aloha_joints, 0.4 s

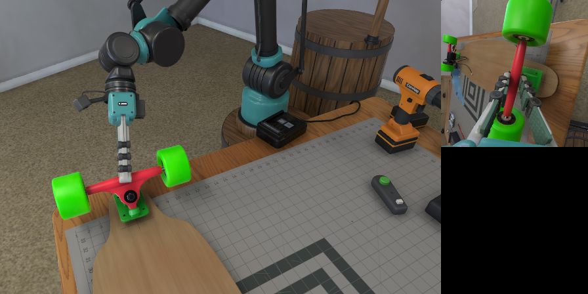R joints 3 11 121 39 65 -167, 844 77 112, 45 55 -70, -24 -69 -69, 19. Camera 1070 570 598, -56 -54 -63, -70 72 1
[0.044, 0.185, 2.118, 0.682, 1.132, -2.914, 0.17]

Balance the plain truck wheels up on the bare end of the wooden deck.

[0.048, 0.187, 2.126, 0.694, 1.135, -2.916, 0.00]
